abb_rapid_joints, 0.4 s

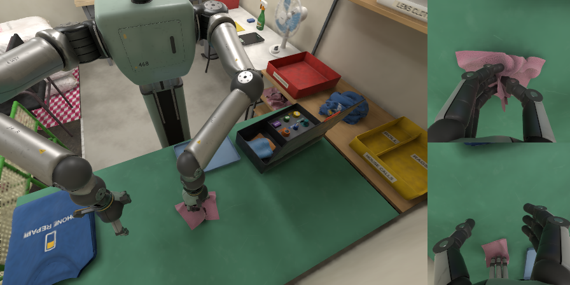R joints 101 43 -118 97 -69 5 -37, 539 -274 128, -1 0 -100, -100 0 1, 88, tips 0 -54 145, 23 51 147, 0 52 147, -23 52 147. L joints 84 1 -109 67 -69 2 66, 556 -18 44, 0 -1 -100, 1 100 -1, 3, tips 0 12 145, 23 0 145, 0 -9 147, -23 -2 146. Torso joints 767. Base. Camera 828 -50 820, -55 21 -81, 36 93 0
T_ROB_R: MoveAbsJ [101.1,43.0,-118.2,97.2,-68.8,5.5,-36.9], vmax, fine, tool0;
T_ROB_R: g_MoveTo 87.9;
T_ROB_R: Set_thumb [0.0,-53.9,144.9];
T_ROB_R: Set_index [23.0,51.5,146.7];
T_ROB_R: Set_middle [0.0,51.7,146.6];
T_ROB_R: Set_ring [-23.0,51.6,146.9];
T_ROB_L: MoveAbsJ [83.5,1.5,-108.9,66.7,-69.1,1.8,66.3], vmax, fine, tool0;
T_ROB_L: g_MoveTo 3.3;
T_ROB_L: Set_thumb [0.0,12.1,145.1];
T_ROB_L: Set_index [23.0,0.1,145.3];
T_ROB_L: Set_middle [0.0,-8.9,147.0];
T_ROB_L: Set_ring [-23.0,-2.4,146.1];
Set_torso [767.4];
Set_base [0.0,0.0,0.0];

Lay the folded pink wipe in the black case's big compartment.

T_ROB_R: Set_thumb [0.0,-53.8,145.0];
T_ROB_R: Set_index [23.0,51.8,146.7];
T_ROB_R: Set_middle [0.0,52.1,146.5];
T_ROB_R: Set_ring [-23.0,51.9,146.8];
T_ROB_L: MoveAbsJ [86.0,2.3,-107.6,69.3,-71.2,2.8,67.8], vmax, fine, tool0;
T_ROB_L: g_MoveTo 0.0;
T_ROB_L: Set_thumb [0.0,-0.4,139.7];
T_ROB_L: Set_index [23.0,3.4,143.6];
T_ROB_L: Set_middle [0.0,-0.9,143.8];
T_ROB_L: Set_ring [-23.0,2.6,143.7];
